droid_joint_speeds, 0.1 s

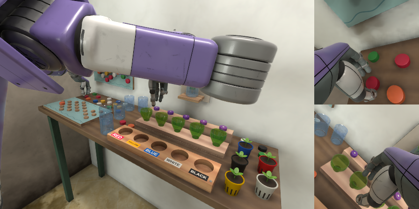R joints 68 81 -47 137 -129 71 -122, 429 -269 967, 0 0 -100, 100 -1 0, 41, tips 15 19 124, 24 75 125, 6 75 125, -10 40 66. L joints 95 32 -78 38 61 -43 29, 713 350 831, 0 0 -100, -97 -26 0, 37, tips 15 -20 125, 23 -73 126, 6 -73 125, -10 -40 66. Torso joints 429. Base. Camera -156 -465 1189, 89 29 -36, 32 -95 4

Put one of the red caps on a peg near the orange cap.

[0.00, 0.00, 0.00, 0.00, 0.00, 0.00, 0.00, 0.58, 0.000, 0.000, 0.000, 0.000, 0.000, 0.000, 0.000, 0.000, 0.000, 0.000, 0.000, 0.000, -0.05, -0.09, 0.03, -0.19, 0.04, 0.10, -0.11, 0.72, 0.000, -0.030, 0.000, 0.000, 0.020, 0.000, 0.000, 0.020, 0.000, 0.000, 0.000, 0.000, 0.000, 0.000, 0.000, 0.00]
